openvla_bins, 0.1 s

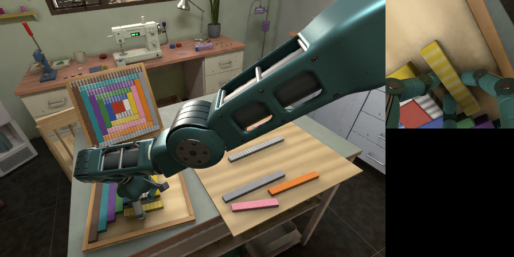R -152 233 630, 7 80 60, -74 45 -51, 29, tips 0 -22 152, 22 13 153, -18 10 151. Base. Camera 583, -7 -80 -60

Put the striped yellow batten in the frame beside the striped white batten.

128 128 128 128 128 128 72 128 126 128 130 129 128 126 129 129 128 128 128
